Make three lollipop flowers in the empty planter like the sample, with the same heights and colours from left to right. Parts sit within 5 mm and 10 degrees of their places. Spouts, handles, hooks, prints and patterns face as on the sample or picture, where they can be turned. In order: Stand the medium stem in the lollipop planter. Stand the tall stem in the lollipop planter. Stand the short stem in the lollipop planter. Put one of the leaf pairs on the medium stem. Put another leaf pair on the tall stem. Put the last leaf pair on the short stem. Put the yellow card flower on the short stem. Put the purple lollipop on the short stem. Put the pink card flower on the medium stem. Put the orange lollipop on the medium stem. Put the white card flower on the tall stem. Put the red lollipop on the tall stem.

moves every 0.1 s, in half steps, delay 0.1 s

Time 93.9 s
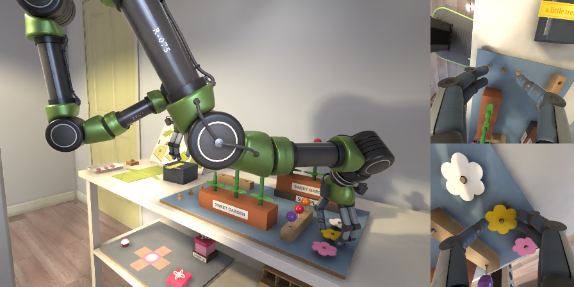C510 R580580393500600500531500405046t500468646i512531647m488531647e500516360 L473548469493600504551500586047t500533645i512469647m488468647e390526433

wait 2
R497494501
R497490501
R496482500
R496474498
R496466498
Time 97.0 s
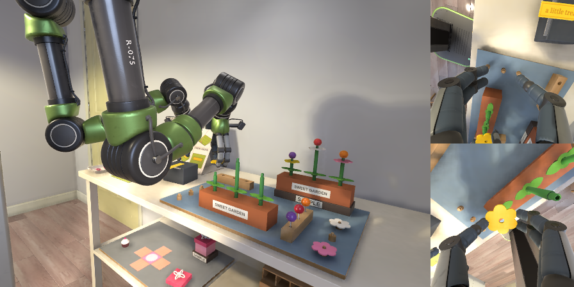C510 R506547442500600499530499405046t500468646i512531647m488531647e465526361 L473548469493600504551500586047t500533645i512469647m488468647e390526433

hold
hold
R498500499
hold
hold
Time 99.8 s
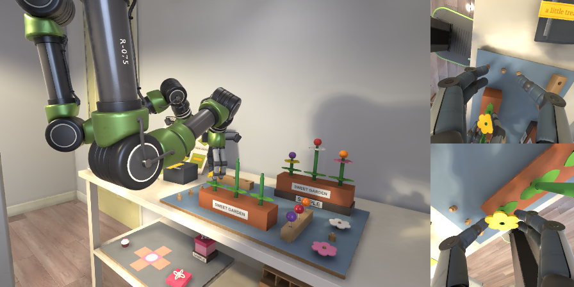C510 R503556441500600500532500405045t500468645i512528646m488533647e462526357 L473548469493600504551500586047t500533645i512469647m488468647e390526433

R498498499t500495500i500505500m500505500
Rt500492500i500509500m500507500
Rm500505500
Ri500506500
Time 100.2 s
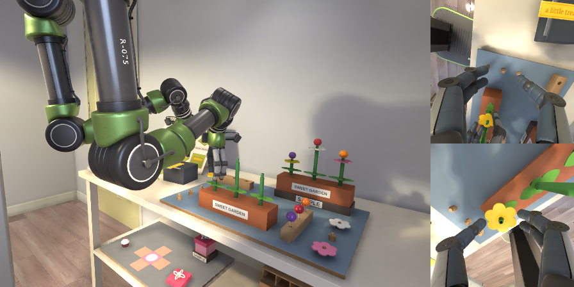C510 R503556441500600500532500405060t500461645i512537646m488539647e462526357 L473548469493600504551500586047t500533645i512469647m488468647e390526433

Rm500501500
hold
Ri500501501
Rt500494501i500506501m500505500
R498500499t500494500
hold
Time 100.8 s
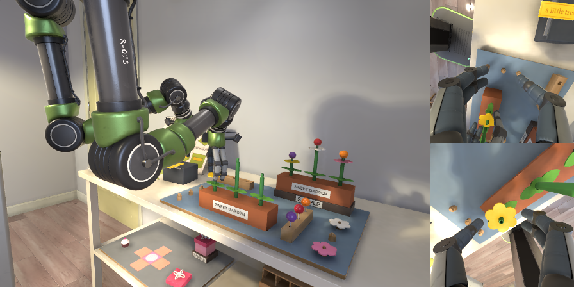C510 R503556441500600500532500405068t500457646i512542647m488542647e462526357 L473548469493600504551500586047t500533645i512469647m488468647e390526433

R499494497
R499482497
R499464497m500501500
R501450487500502500500
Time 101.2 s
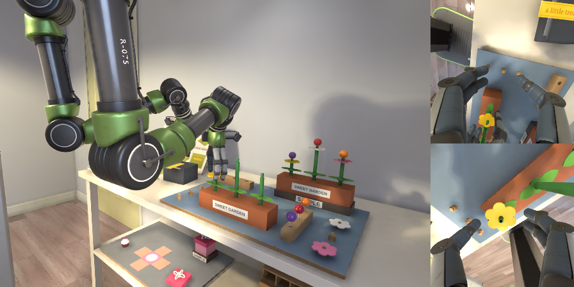C510 R503554441500600500532500405074t500454645i512545647m488545647e462526357 L473548469493600504551500586047t500533645i512469647m488468647e390526433

R506442470499504502500
R516440440498506504500
R530440411498508506500
R548446390499512508500
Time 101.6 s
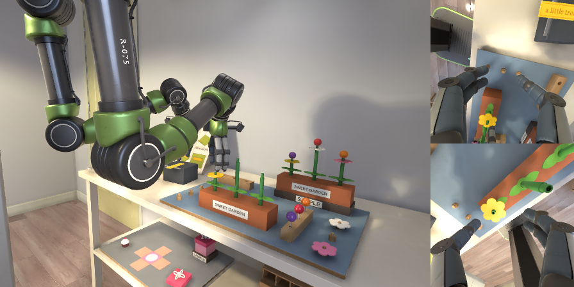C510 R505544433498600500529500404074t500454645i512545647m488545647e462526356 L473548469493600504551500586047t500533645i512469647m488468647e390526433

R562456381499514508500
R577470382496514509500
R591482388496514509500
R604496400496516509500
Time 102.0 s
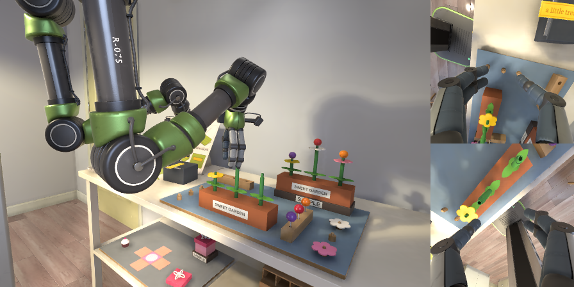C510 R517539414493600500521501402074t500454645i512545647m488545647e463526355 L473548469493600504551500586047t500533645i512469647m488468647e390526433

R615510411496516509500
R622524425496516509500
R625540437496516509500
R621558453497514507500
